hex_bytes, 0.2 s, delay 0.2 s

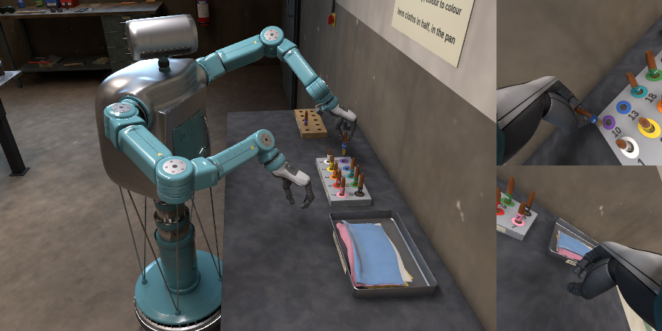R 133 724 959, 7 100 -3, 92 -7 -39, 20, tips 15 29 124, 21 64 125, 4 64 125. L 361 716 1356, 7 100 0, -99 7 10, 2, tips 15 -34 124, 16 -57 126, 7 -44 64. Base. Camera 846, -1 52 85, 100 3 0

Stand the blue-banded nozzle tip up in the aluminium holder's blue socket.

800800800800800800C948008008008008008008008008008F97EA897800800800FFF800800800800800800800800800800800800
